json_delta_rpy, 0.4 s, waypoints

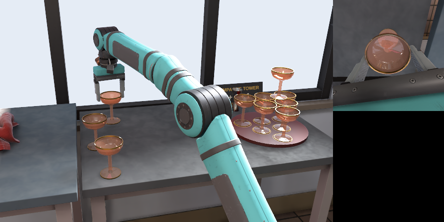R 995 -26 137, 0 0 -100, 18 98 0, 85. Camera -122 536 600, 74 -55 -39, -59 -80 1

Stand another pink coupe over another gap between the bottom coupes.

{"arm": {"position": {"x": -108.0, "y": -126.9, "z": 51.9}, "rotation": {"roll": -0.2, "pitch": 0.1, "yaw": -2.5}, "grip": 0.73}}
